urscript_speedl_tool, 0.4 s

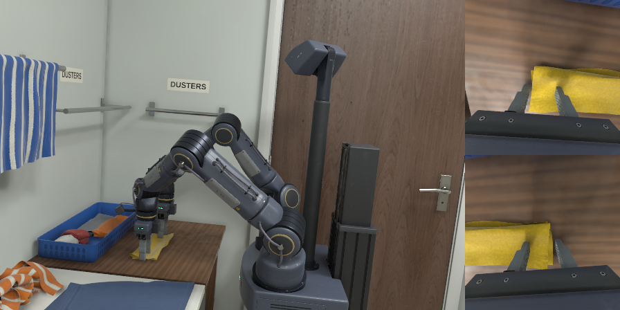R -225 534 1590, 0 100 -6, 9 6 99, 46. L -248 535 1378, 1 100 5, 8 -5 100, 46. Base. Camera 552, 1 13 99, 100 -8 0

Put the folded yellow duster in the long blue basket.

speedl(in_tool([0.000, -0.001, 0.012, 0.00, 0.00, 0.00]), a=5) # right
rq_move(149) # right
speedl(in_tool([-0.002, 0.001, 0.012, 0.00, 0.00, 0.00]), a=5) # left
rq_move(149) # left
set_base([0.000, 0.000, 0.000])
